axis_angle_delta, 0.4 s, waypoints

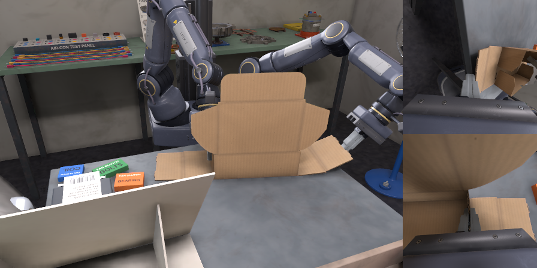R 529 -102 44, 53 -8 -84, -13 -99 1, 2. L 565 270 31, -10 -60 -79, -13 -78 61, 0. Base. Camera 1225 -289 495, -86 20 -47, 23 97 -1

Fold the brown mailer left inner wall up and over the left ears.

right position: -0.2 -0.1 -1.5; rotation: -0.62 0.77 0.16 3.1; gripper: 0.0
left position: -0.5 -3.2 3.6; rotation: -0.98 0.21 -0.01 1.4
base: 0.0 0.0 0.0
